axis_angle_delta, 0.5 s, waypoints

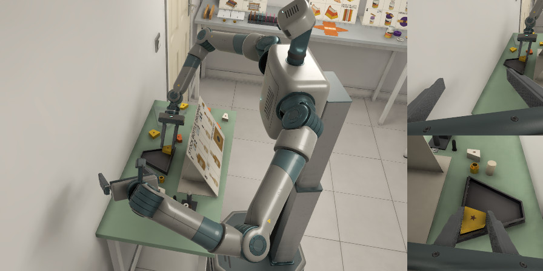R 526 -219 51, 18 72 -67, 97 -25 0, 46. L 669 323 459, 34 -81 -48, -94 -32 -12, 128. Base. Camera 522 1122 1350, -10 -73 -67, -99 9 5

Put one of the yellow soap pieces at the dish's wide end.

right position: -0.3 -0.3 -1.2; rotation: -0.03 -0.29 0.96 0.4; gripper: 4.0
left position: -0.1 0.1 0.0; rotation: 0.02 -1.00 0.04 0.1
base: 0.0 0.0 0.0
